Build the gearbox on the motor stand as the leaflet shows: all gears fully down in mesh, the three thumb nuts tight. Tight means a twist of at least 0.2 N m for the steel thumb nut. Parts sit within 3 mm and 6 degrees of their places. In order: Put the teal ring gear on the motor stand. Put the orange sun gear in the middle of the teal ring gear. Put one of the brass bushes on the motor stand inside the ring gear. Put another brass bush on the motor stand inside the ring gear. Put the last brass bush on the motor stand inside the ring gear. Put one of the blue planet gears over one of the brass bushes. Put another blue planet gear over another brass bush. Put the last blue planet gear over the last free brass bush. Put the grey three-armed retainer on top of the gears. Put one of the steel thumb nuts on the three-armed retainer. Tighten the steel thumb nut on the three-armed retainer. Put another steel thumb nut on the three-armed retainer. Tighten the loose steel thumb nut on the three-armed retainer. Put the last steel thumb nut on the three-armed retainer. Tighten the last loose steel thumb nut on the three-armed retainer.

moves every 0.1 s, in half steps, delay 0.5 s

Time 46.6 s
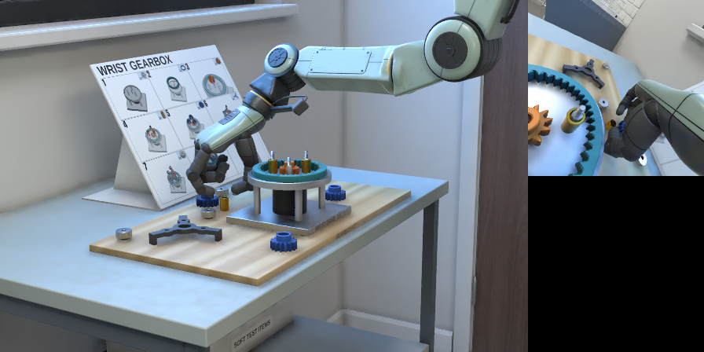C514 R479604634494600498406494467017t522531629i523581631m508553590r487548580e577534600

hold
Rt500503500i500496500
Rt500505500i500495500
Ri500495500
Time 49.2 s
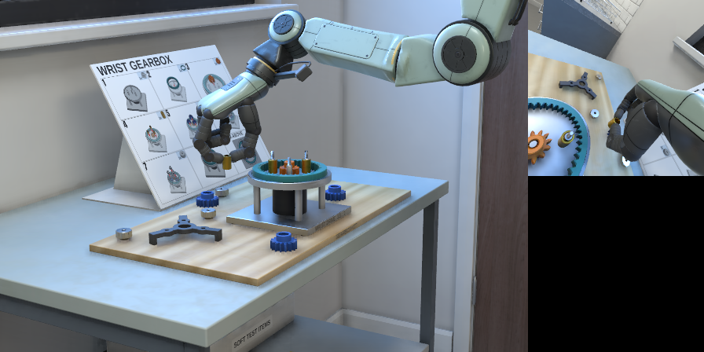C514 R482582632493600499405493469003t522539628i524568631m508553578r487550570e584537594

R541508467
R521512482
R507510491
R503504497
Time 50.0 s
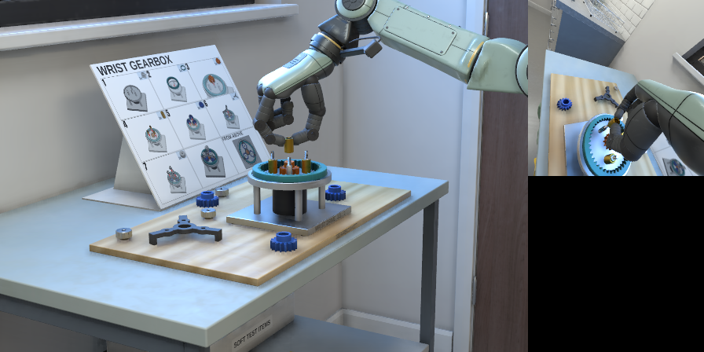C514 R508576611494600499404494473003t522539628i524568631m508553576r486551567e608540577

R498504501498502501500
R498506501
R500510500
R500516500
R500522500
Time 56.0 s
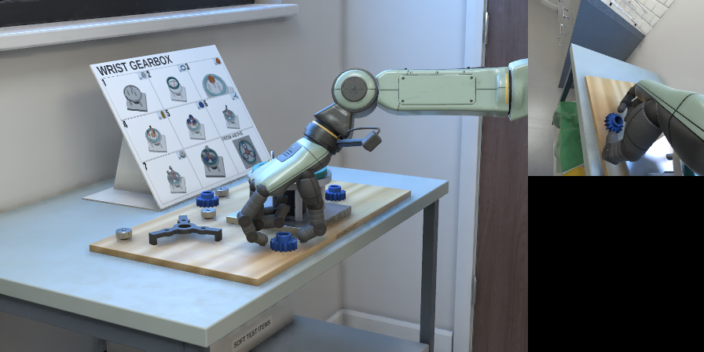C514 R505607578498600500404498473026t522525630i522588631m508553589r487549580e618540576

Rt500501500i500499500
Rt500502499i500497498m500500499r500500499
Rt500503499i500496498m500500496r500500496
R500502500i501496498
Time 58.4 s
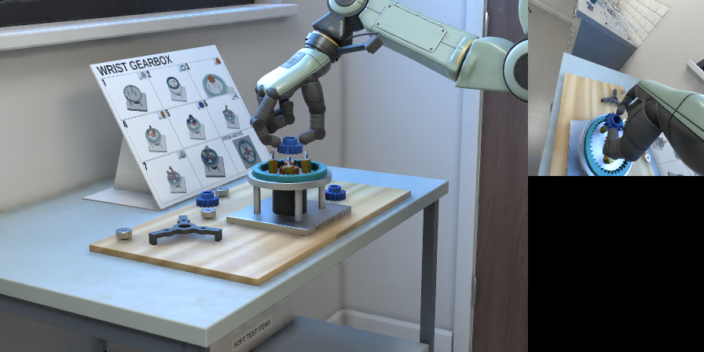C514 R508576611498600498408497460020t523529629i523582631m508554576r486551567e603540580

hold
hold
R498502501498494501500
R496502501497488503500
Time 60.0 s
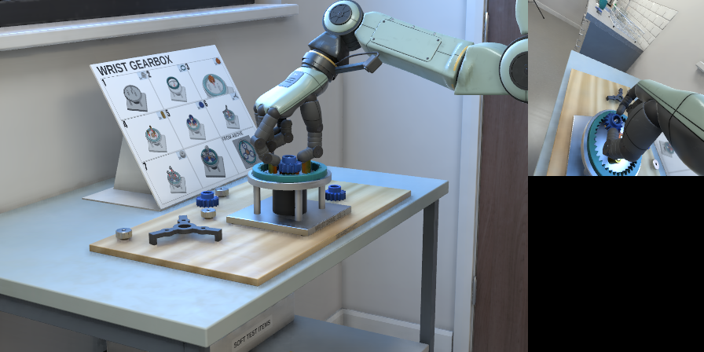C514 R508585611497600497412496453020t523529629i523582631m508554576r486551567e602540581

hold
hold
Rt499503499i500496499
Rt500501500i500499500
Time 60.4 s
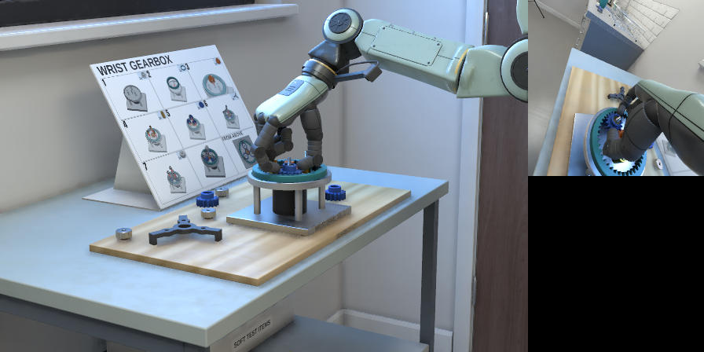C514 R508587611496600497412495453020t523528629i523582631m508554576r486551567e603540581

Rt500499500i500501500
R500502500
Rt500498499i500502500
Rt500498500i500503501
Rt500495500i499507501m500500501r500500501
Rt499496500i498510500m500499506r500498506
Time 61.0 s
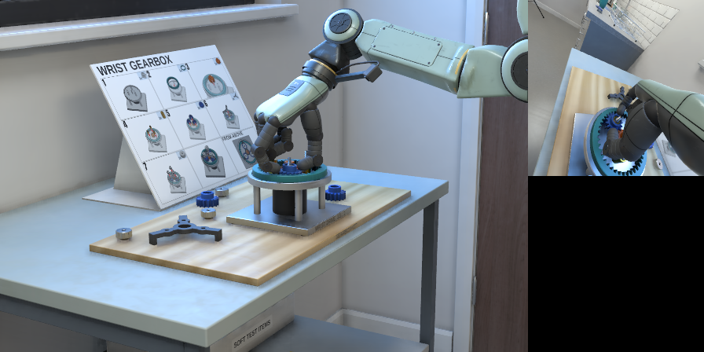C514 R508587611496600497412495453021t523528630i523582630m508554576r486551567e603540581

Ri498510500m500499507r500499506
R498500501m500500507r500499507
R498486501m499500507r501499506
R498466501m499500506r501499506
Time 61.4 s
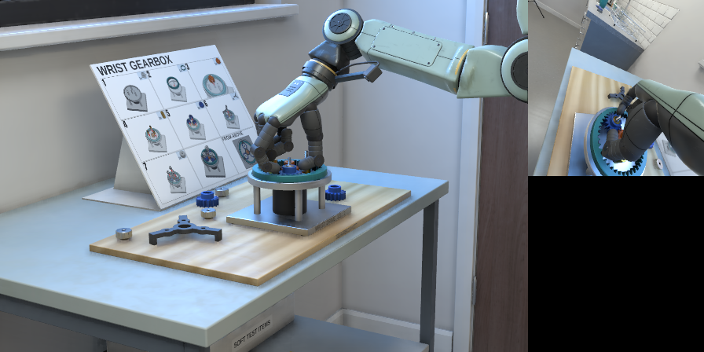C514 R508587611496600497412495453025t523525629i523584630m508554576r486551567e603540580

R490448508i500497500m500499505
R479442518502498499500r500500502
R456464538i501497500
R434494559499496498500i500498500
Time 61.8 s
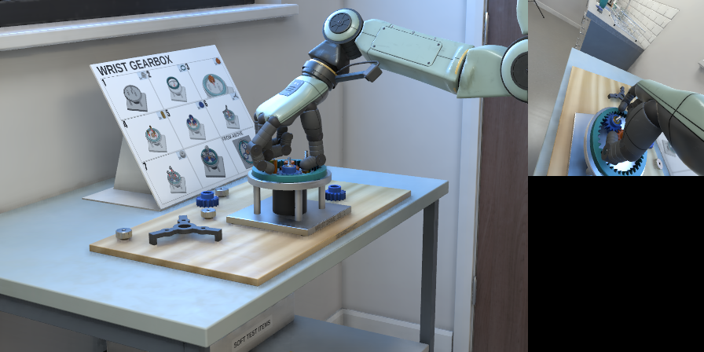C514 R508586611496600497412495453032t522522629i521593630m508553585r486549576e603540581

R420516570499494498500
R419524572502494499500
R422526569503496501500
R425526566503496501500
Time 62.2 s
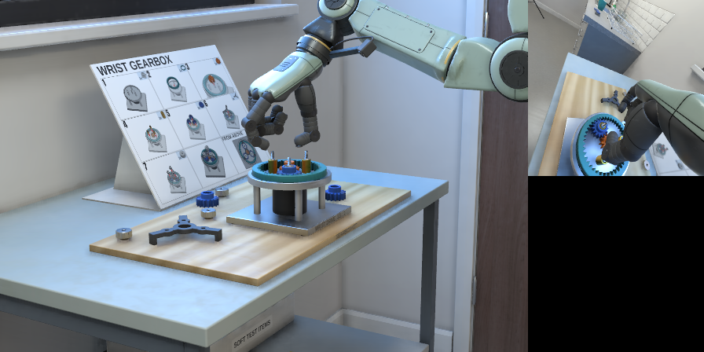C514 R503576615496600498412496452030t522523629i522591630m508552589r487548580e596540586

R437534558503496501500
R447544548503496501500
R459554535
R474558524503498501500
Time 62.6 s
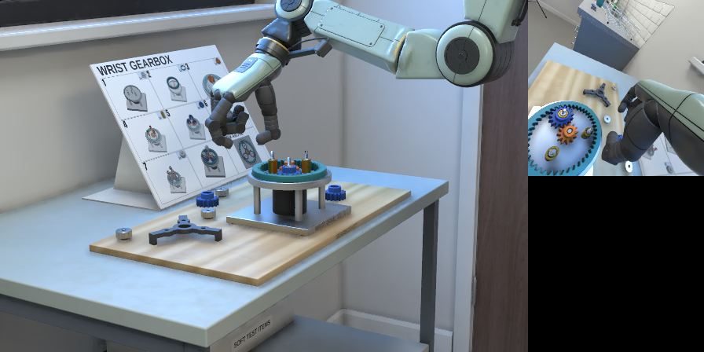C514 R485580630498600497414497448029t522523629i522589630m508552589r487548580e577534600

R489554510
R497538503
R500524500
R500510500
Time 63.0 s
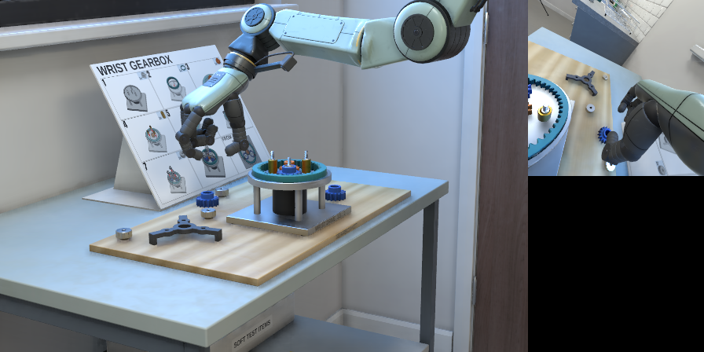C514 R473590641499600498416498446029t522523629i522589630m508552589r487548580e564526611

hold
hold
hold
hold
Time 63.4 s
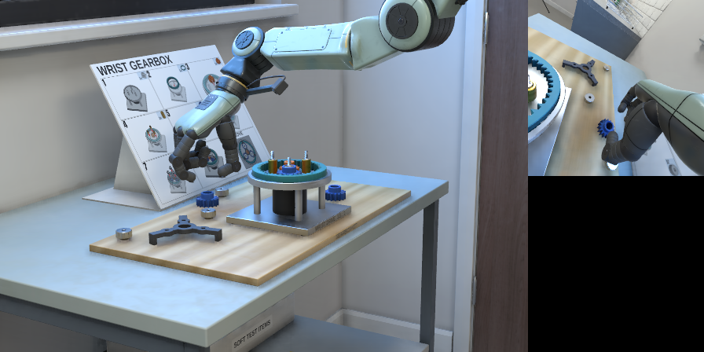C514 R471598643499600498416498445029t522523629i522589630m508552589r487548580e561524613

R500508500t499498503i499502503
R498514501501498502500
R498522501
R498526501
R500526500
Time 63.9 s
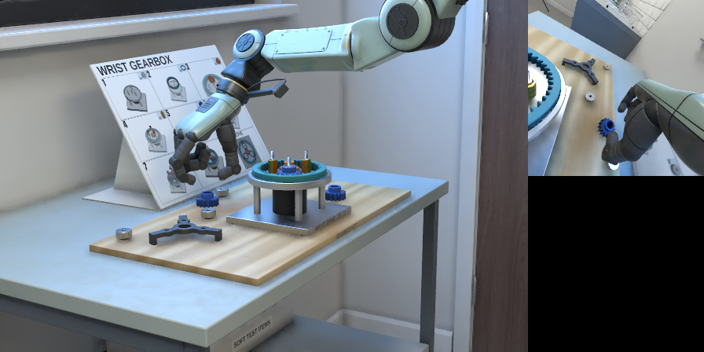C514 R472599643498600499416498445029t522523629i522589630m508552589r487548580e561524613

R502524499
R502516499
R500508500
hold
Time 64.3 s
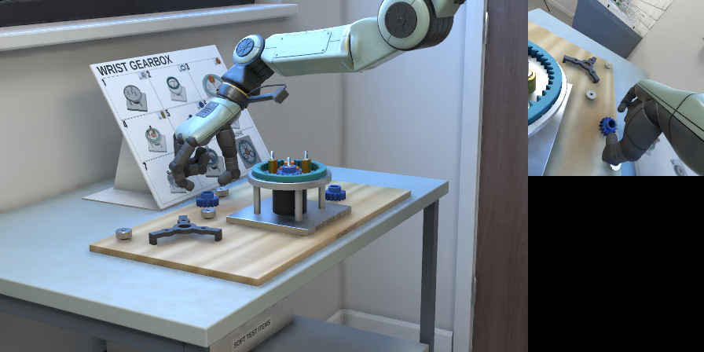C514 R471603643498600499417498444032t521521632i521591633m508552589r487548580e560523614

hold
hold
R500500500t501504497i501497497
Rt501505497i501495497
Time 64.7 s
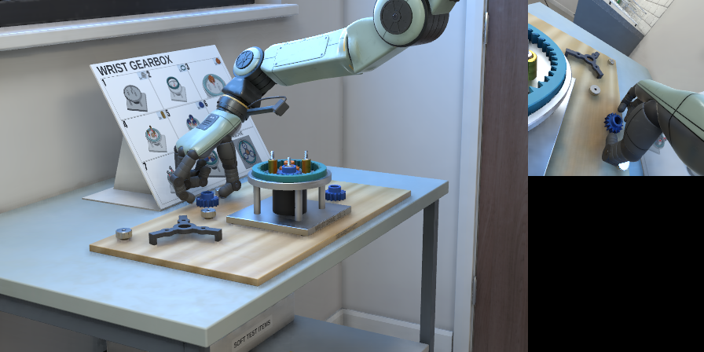C514 R471607643498600499417498444032t521521632i521591633m508552589r487548580e559522615

hold
Rt500503499i500496500
Ri500495500
Ri500495500
Rt501504500i501495500
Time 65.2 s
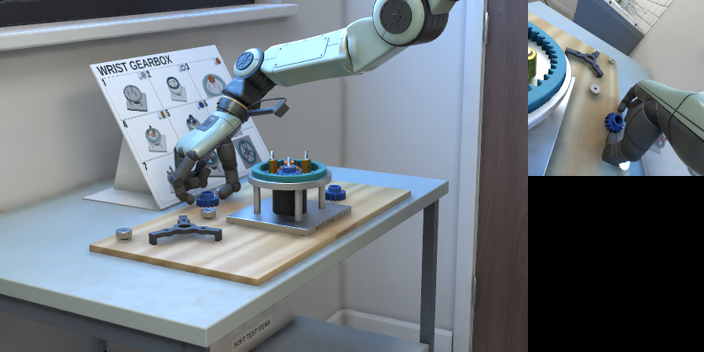C514 R471607643498600499417497444029t522523630i522590632m508552589r487548580e559522615

Rt500504500i500499500
R500502500t500501499i500498499
Rt500502499i500497498m500500497r500500497
Rm500499496r500500496
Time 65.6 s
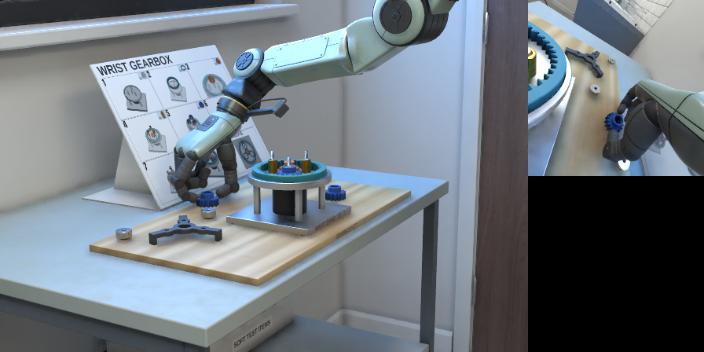C514 R471607643498600499417497444022t522526629i523584631m508552589r487548580e559522615

Rt501503500i501496499
R500500500t500503499i501494498m500500496r500500497
R500492500t500504499m500500496r500500497
R502478499m500500496r500500497
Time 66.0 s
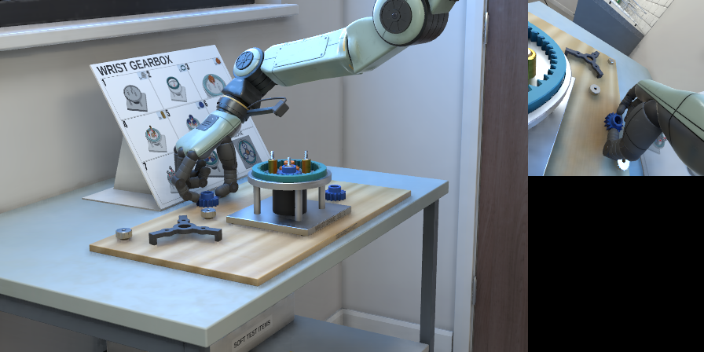C514 R471607643498600499417497444021t522528628i523582631m508552589r487548580e559522615

R504456499t500502499i501496499m500500496r500500497
R509438495500498500500t499501499r500501497
R521430486500494500500m500501499
R533430478497494499500t499502499i500495499m500501499r500502499
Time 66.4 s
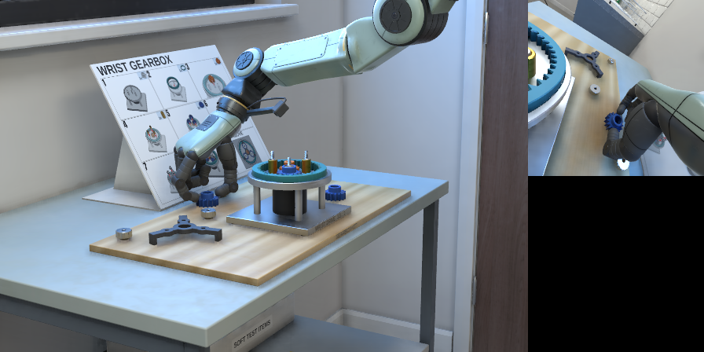C514 R471607643498600499417498444020t523528629i523583630m508552584r487549575e559522615

R543434470497494499500t500503498i500495498m500501499r500501499
R557442463499492498500t500504499i501494498m500501498r500501498
R571448454499490498500t500504498i501493497m500501498
R576450450497490499500t500505498m500501498r499501498
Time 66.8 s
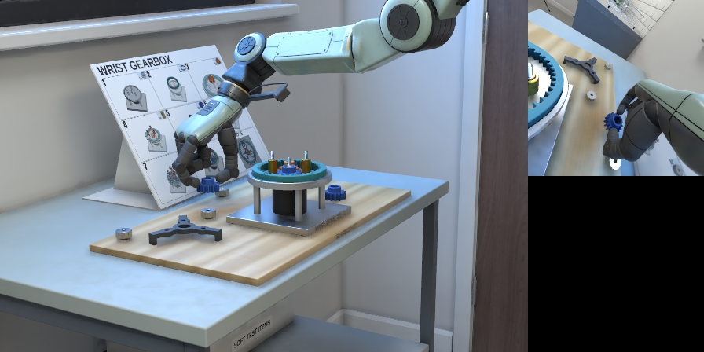C514 R472596642497600500418497443020t522528629i523582631m508552580r487549571e564526611

R574456451497492499500
R566474458497494499500m500500499
R550494466499494496500m500500499
R529508479499496496500
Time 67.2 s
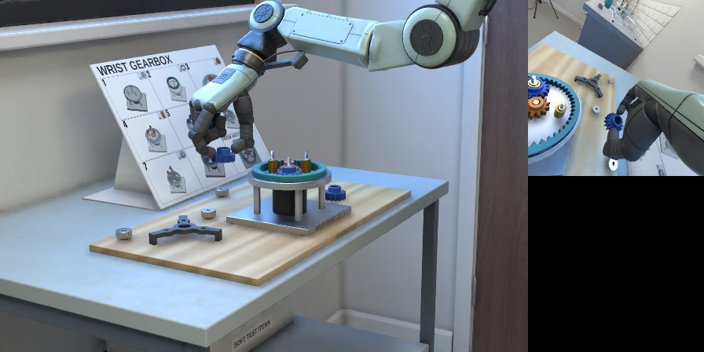C514 R483582635497600500421497439020t522528629i523582631m508553578r487551569e575533603

R512516492
Rt499504498i501494498
R500504500t499502499i501496499
Rt499501499m500499502r501499502
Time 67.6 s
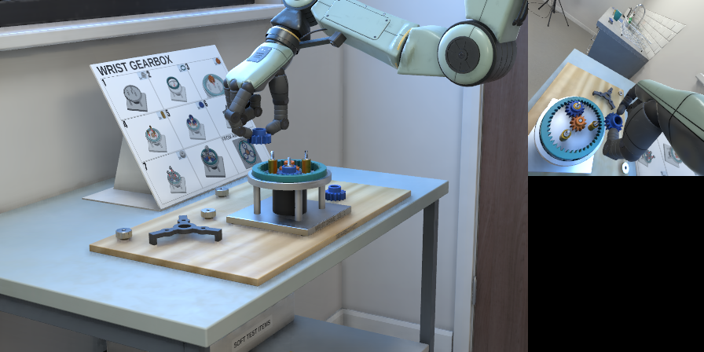C514 R499574625496600499424497435021t523528629i523582631m508554576r486552568e585537595

Rm500499503
Rm500499504r500499503
hold
hold
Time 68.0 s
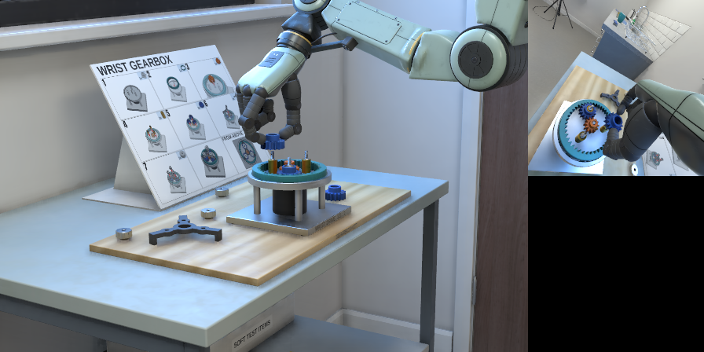C514 R501576623498600499425497434021t522528629i523582631m508554576r486552568e587537594

R498502501501492504500
R498504501504486505500
R498506501503488503500
R497510499503492501500
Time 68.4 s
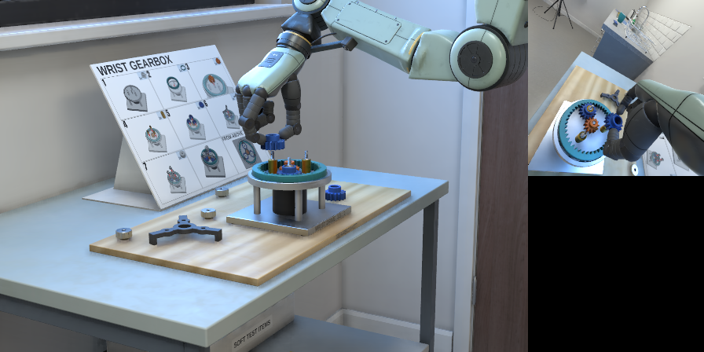C514 R501576623498600499425497434020t522528629i523582631m508553579r486550570e587537594

R499516498
R500520500
R500522500
R500522500
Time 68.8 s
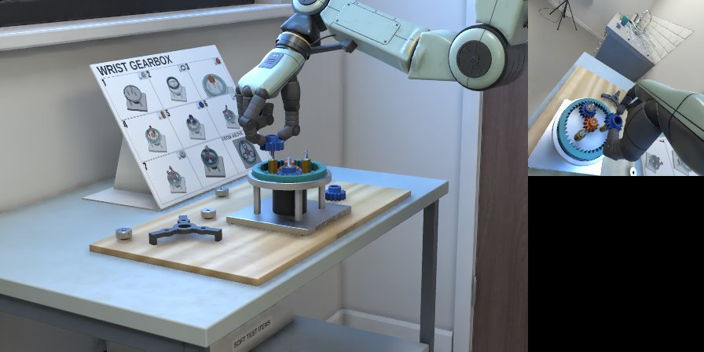C514 R501577623496600500429497429020t522528629i523582631m508553580r486550571e586537595

R500518500
R500512500500502500500
R500508500500508500500t500502499i500496498
R500508500500512500500i500497498
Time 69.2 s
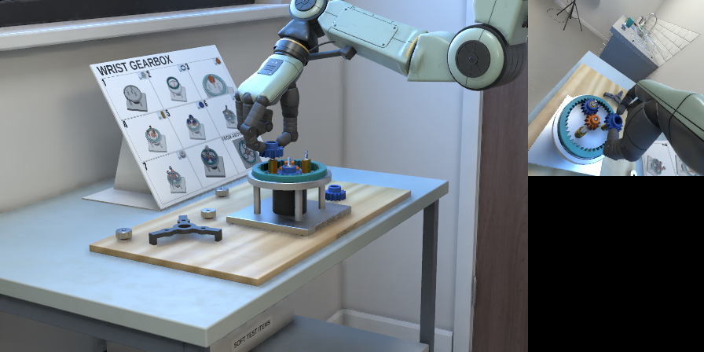C514 R500581623495600501431497428020t522528629i523582631m508553580r486550571e586537595

R500508500501506502500m500500501r500500501
R500510500501498502500
R500512500500496500500
R498512501t499501499
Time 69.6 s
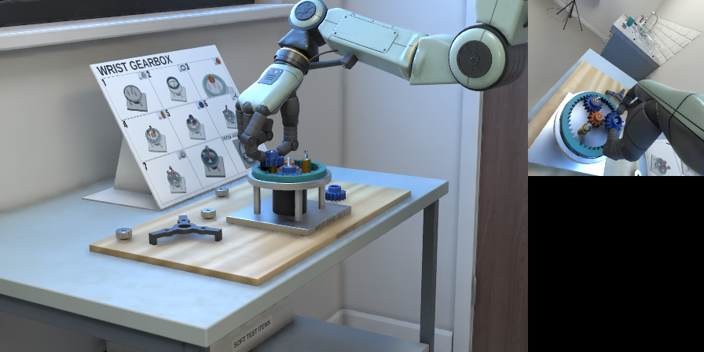C514 R501584623496600501430497428020t522528629i523582631m508553580r486550571e587538594

hold
hold
Rm500500499
Rt500501500i500499500m500500499
